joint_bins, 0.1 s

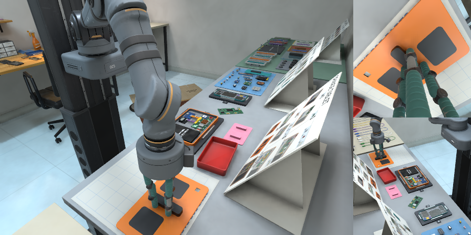R joints 39 -14 63 82 -11 41 -34, 576 -276 22, -1 0 -100, 0 -100 0, 33. Torso joints 861. Base. Camera 800 -538 488, -48 71 -52, 83 55 -2

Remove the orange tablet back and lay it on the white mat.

128 128 127 129 128 128 128 95 128 128 128 128
